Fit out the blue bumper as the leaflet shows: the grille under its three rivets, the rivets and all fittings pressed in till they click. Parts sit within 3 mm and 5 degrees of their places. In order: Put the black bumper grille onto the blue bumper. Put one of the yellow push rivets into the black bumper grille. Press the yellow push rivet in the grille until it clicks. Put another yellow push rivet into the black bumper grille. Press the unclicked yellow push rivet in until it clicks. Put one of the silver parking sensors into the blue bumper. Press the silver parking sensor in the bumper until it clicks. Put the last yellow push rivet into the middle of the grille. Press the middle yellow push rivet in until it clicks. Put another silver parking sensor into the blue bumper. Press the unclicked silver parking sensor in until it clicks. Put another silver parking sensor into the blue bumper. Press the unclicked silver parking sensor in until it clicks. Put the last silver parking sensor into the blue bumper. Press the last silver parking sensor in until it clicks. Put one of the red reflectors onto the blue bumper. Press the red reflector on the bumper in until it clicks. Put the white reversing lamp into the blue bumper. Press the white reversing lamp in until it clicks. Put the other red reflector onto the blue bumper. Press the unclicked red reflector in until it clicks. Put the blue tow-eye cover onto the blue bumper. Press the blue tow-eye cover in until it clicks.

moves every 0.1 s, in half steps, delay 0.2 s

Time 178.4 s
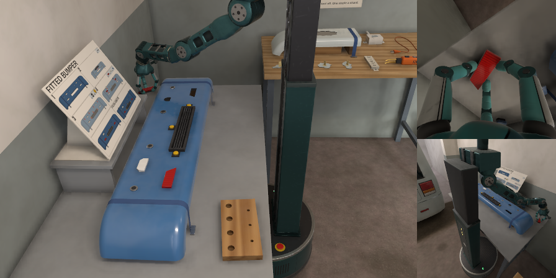C534 R410705677501600500542500409041t500470653i524514653m476514652e471635625

Rt500511497m506496498
Rt500510497i495496498m504497498
Ri496496498m504496499
Ri493496497m507496497
R500494500
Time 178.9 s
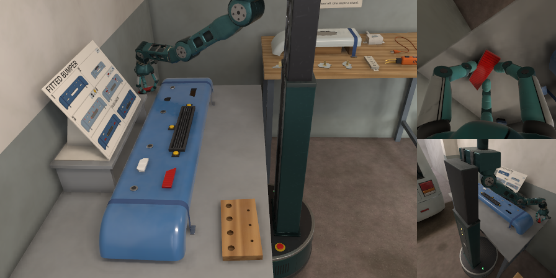C534 R410705677501600500542500409036t500470652i521512651m479512651e471635625

R500482500e502484501
R500468500e500466500
R500456500i496497499e502460501
R502448501e503466499
R500454500e503464499
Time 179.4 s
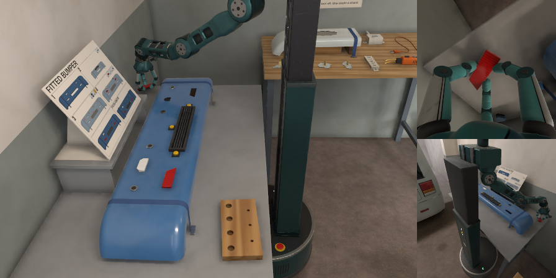C534 R410700677501600500542500409034t500470653i519511650m479512650e471632625

R500462500e500462500
R500464500e500462500
R500464500e500462500
R501462498e500462500
R501460498e500462500
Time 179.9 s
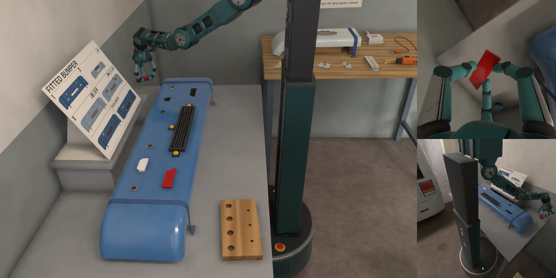C534 R410688677501600500542500409034t500470653i519511651m479512650e471622624

R500460500i497498498m506495497e500460500
R500462500m506495497e500460500
R500464500m505495498e500460500
R500462500t500511496i498498499m505495497e500460500
R500460500m505494497e500460500
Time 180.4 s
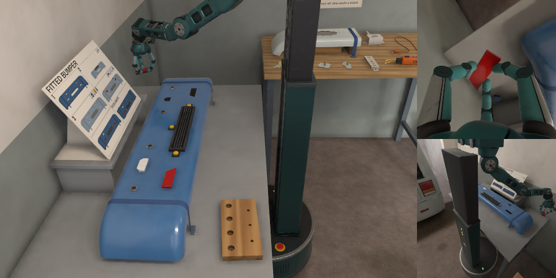C534 R410677677501600500542500409033t500471652i518510650m479512650e471611624

R500462500m506494497e500460500
R500470500t500510497m505494498e499458502
R500482500m505494498e499466502
Rm505494498
Ri495497498
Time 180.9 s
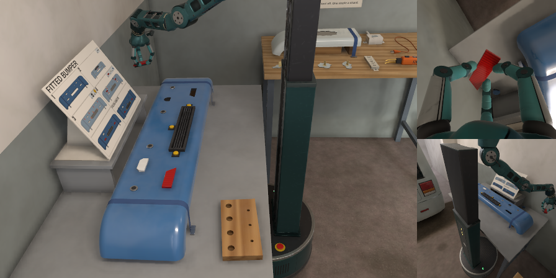C534 R410668677501600500543500409034t500470653i519511650m479512650e471600624

hold
hold
R501492498501504503500
R501488498502508505500
R504490495506516511500
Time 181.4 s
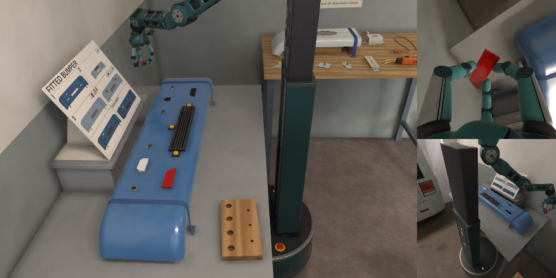C534 R410668677500600500542500409034t500470653i519511650m480512651e471598625

R506494492510528517500
R509496489512540523500
R512496488513546525500
R513500486510550528500
R511502485507552529500
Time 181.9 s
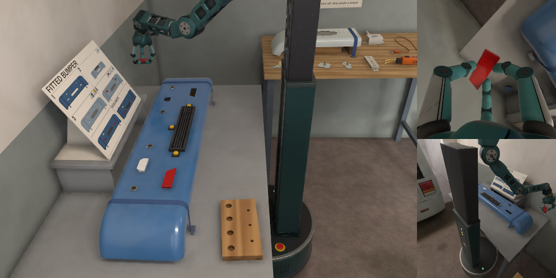C534 R411665676486598510517512402034t500470653i519511650m480512651e477608618

R513504486502554529500
R514504484497556531500
R515502485495556533500
R515502485494556534500
R515504485489554535500
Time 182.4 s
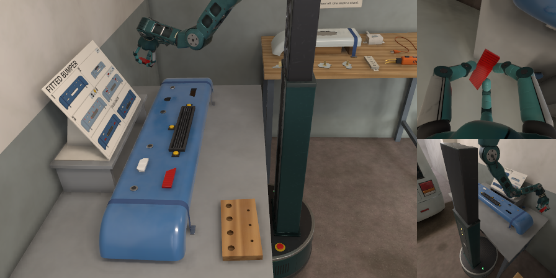C534 R415666672467591524463511408034t500470653i519511650m480512651e484618610

R516504483487552536500
R516502483486552537500
R516502483484552537500
R518502484481550538500
R521502483479548539500
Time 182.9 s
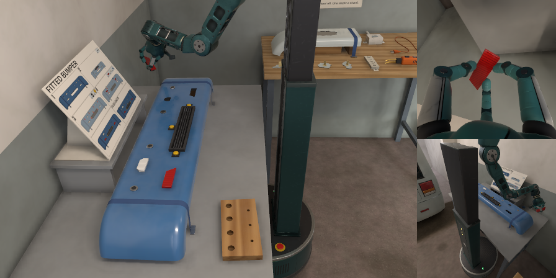C534 R419666668452580536423482438034t500470653i519511650m480512651e490623606

R521500481476546540500
R520498480472546538500i496496498m505497498
R521498481468546534500
R523498482465546530500
R522496479463546530500i496496498
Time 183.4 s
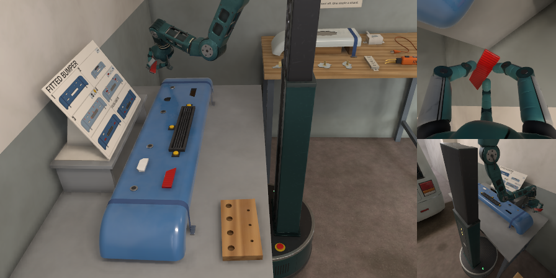C534 R424666663443571542419444485034t500470653i519511650m480512651e498627603

R525496478464544528500i496496498
R525496478462544527500i496496498
R527496479462546527500i496496498
R527494477462546527500i496496498
R528494475461544529500i496496498
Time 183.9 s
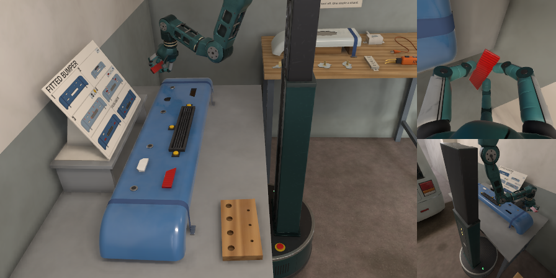C534 R431665657443571542442429540034t500470653i519511650m480512651e504629603

R529494473461544529500i496496498
R530494472462546527500i496496498
R530494472462546527500i496496498
R533494471460546526500i496496498m505496498
R533494469460546522500i496496498m505496498
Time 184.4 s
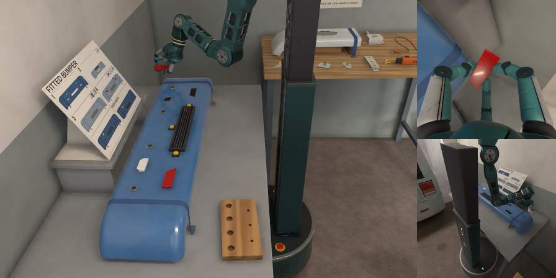C534 R439663650444572541486443581034t500470653i519511650m480512651e514633599

R533494469459546519500i496496498m505496498
R533492469457548514500i496496498m505496498
R534492467457548509500i497496498m505496498
R533494464458548506500i497496498m505496498
R534494462457550503500i497496498m505496498
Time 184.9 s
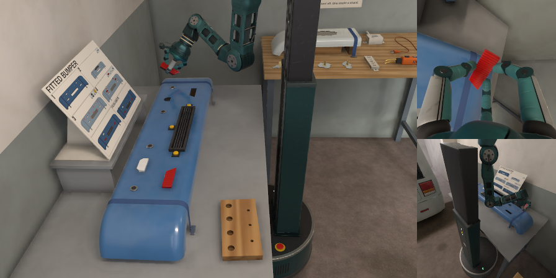C534 R449661642449578536534480592034t500470653i519511650m480512651e524635591

R536494463458550501500i496495498m505496498
R537494461461552500500i497495498m505496498
R537496461464552497500i497495498m505496498
R537498460466552494500i497495498m505496498
R535498459466552492500i497495498m505496498
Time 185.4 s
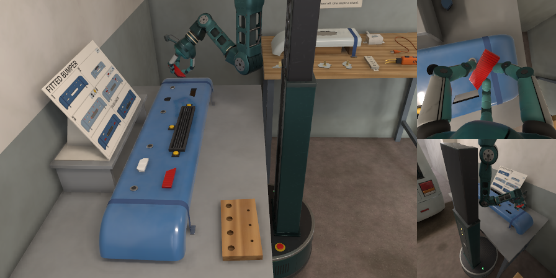C534 R459660631463590525574512566034t500470653i519511650m480512651e531635583

R535500461470550489500i497495498m505496498
R534504462473548486500i497495498m505496498
R531506463476546485500i497495498m505496498
R528510466479542482500i497495498m505496498
R523510473484534482500i497495499m505496498
